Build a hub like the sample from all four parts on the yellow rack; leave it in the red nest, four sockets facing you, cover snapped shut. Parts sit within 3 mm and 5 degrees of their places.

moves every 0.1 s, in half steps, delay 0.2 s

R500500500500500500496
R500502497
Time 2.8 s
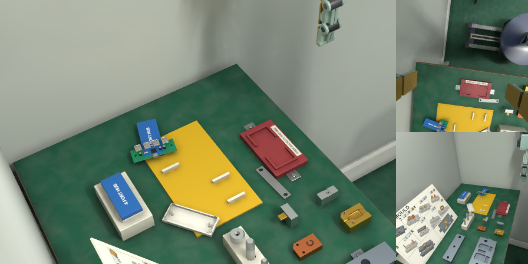C547 R535686495502600498548497413176e592511445

R496506495500502500491
R494510491
R492516484500504500497
R488522479500508500500
R483528475500508500495
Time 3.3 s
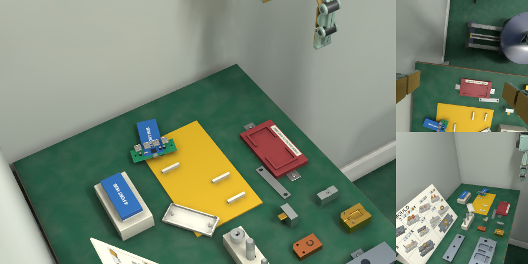C547 R534688494502600498547497412163e590512445

R479534472500508500500
R476538468500510500496
R476540465499512502500
R476540462499512502495
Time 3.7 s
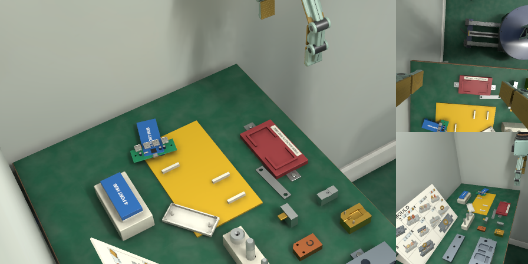C547 R530694488503600498541497409154e583515445

R476538462499512502500
R476538462500512503496
R477538463500512503500
R477538463499512502496
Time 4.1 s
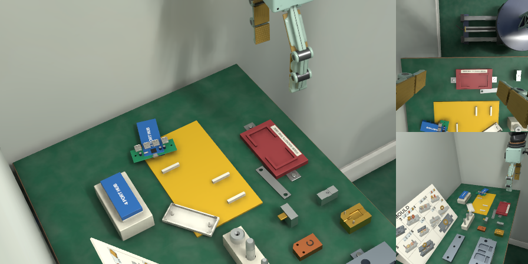C547 R525703480503600498532497405145e575519444

R480536466499510502500
R482532470499508502495
R486524472499508502500
R487522478499506502495
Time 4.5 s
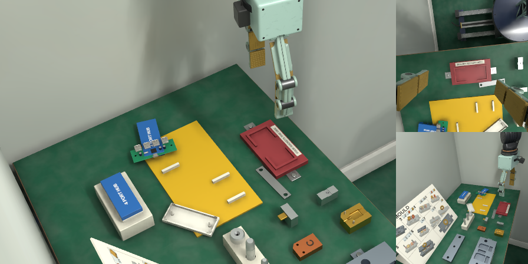C547 R520711472502600498524498403137e567524442

R489516485499504502500
R493508490499504502500
R496502495
hold
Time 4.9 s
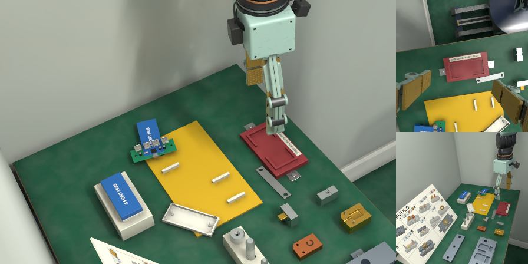C547 R517716468502600498519498402132e563526441

hold
R498502499499500502496
R496502495500502500491
R491504488500504500500
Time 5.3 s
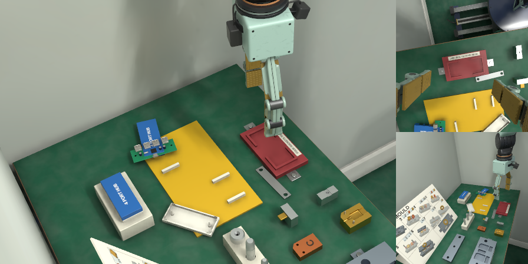C547 R517716467501600498519497402132e563526441

R486504482500506500497
R481504479500508500500
R477506473500510500495
R473508465500512500500
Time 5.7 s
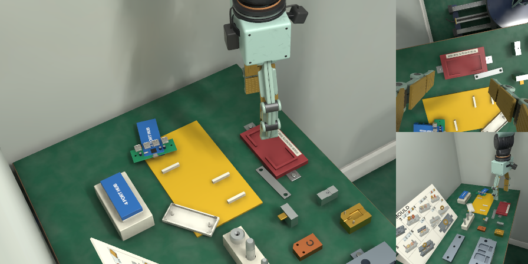C547 R515717464501600498515498401119e561527439

R470508463499514502496
R467508461499514502500
R465508460499516502495
R462510454499516502500
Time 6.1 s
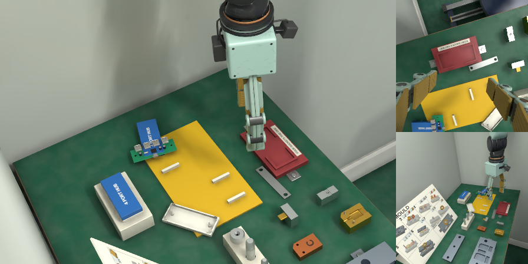C547 R508718457501600498505498400110e556529434

R461512452499518502495
R461514449499518502500
R459512450499518502496
R459510450499518502500
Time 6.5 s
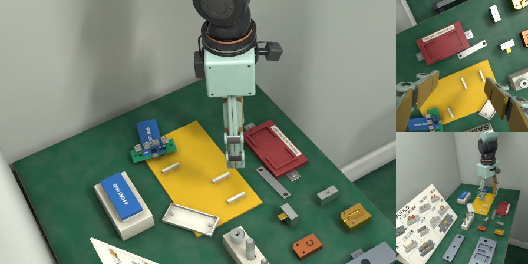C547 R500721446501600498492498400100e550532427

R462512450497518500495
R463510453497516500500
R465508457499516502495
R466506462498516503500
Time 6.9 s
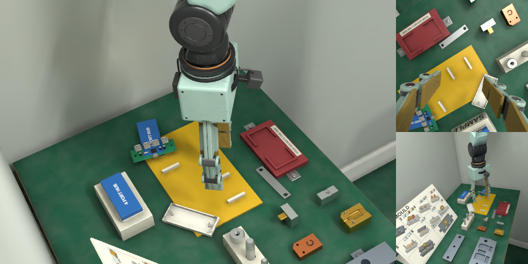C547 R491723435501600498478498402092e544535420

R466508468498514503496
R472508470499512502500
R476506468499510502495
R482504474499508502500
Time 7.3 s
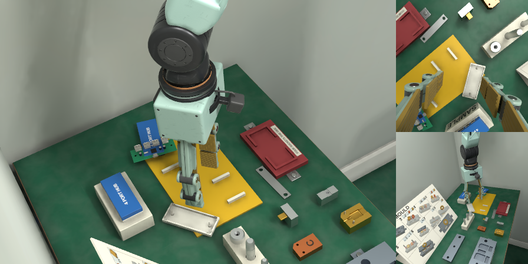C547 R484725427501600498467498406083e540538415

R487504481499506502495
R491504486499504502500
R493500492499502502500
R497500498499502502500
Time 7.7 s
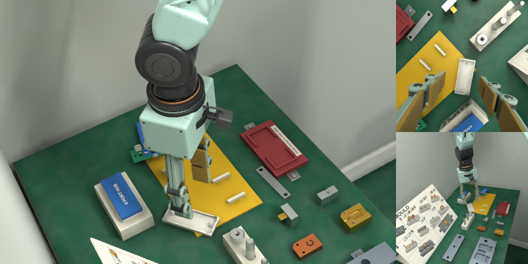C547 R480726422500600498461498408074e538539412

hold
hold
hold
R499504502500500500503
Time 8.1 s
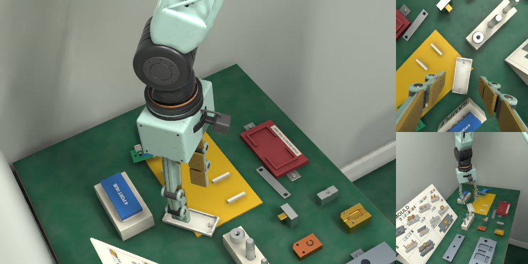C547 R479726421500600497460497408074e538539412

R497510500500500500495
R497520500
R497528500500500500489
R497536500
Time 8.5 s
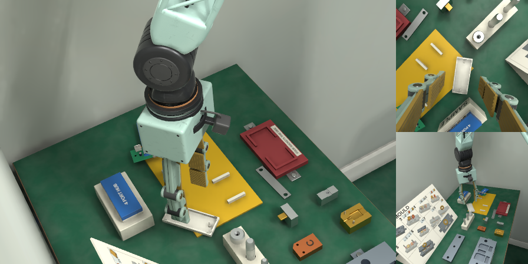C547 R479727421500600497460497408075e536541413

R497540500500500500497
R496538499
R494538501499500502497
R496532502
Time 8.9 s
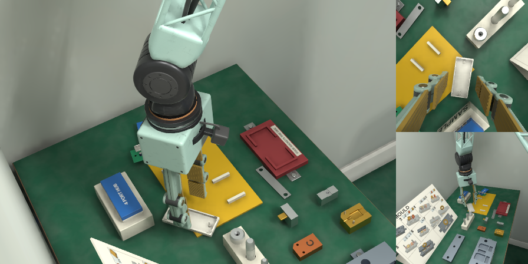C547 R478735421500600497460498408063e531547413

R499528502502502501497
R500522500
R500512500
R500506500
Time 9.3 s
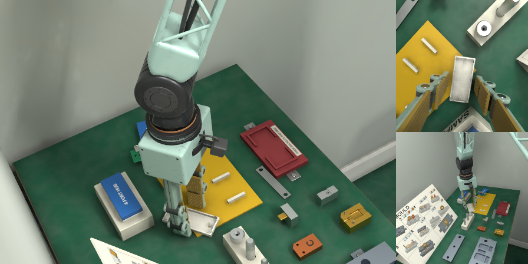C547 R477742421500600497460498409058e527551414

R500506500
hold
hold
hold
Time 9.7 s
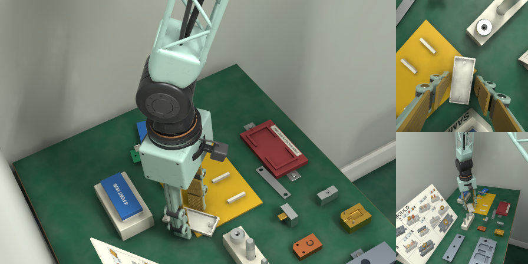C547 R477743422500600498459498409058e527551414

R500506500
R500508500
R500508500497498500480
hold
hold
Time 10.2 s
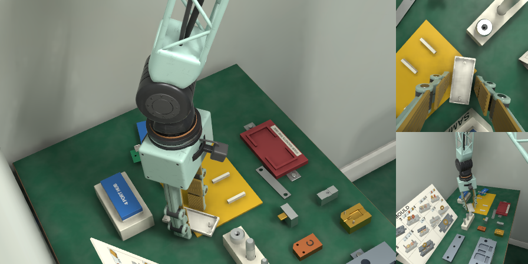C547 R477743422500600498460498409058e527551414

hold
hold
hold
R500510497499500502493
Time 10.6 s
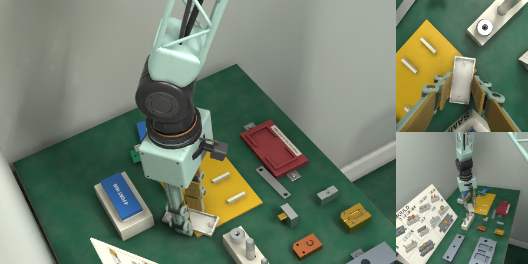C547 R477743422500600498460498408043e527551414

R500510497499500502504
hold
hold
hold
